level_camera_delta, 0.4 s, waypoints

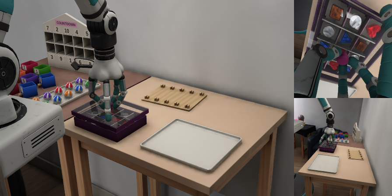R -138 539 1141, 0 100 0, 93 0 37, 19, tips 0 -17 147, 93 -30 143, 10 14 147, -11 15 147, -94 -30 143. Camera 613, -2 42 91, 100 4 0

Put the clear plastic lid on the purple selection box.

R500504500499500500485t500506497i500500500m497495498r503496498l501500500
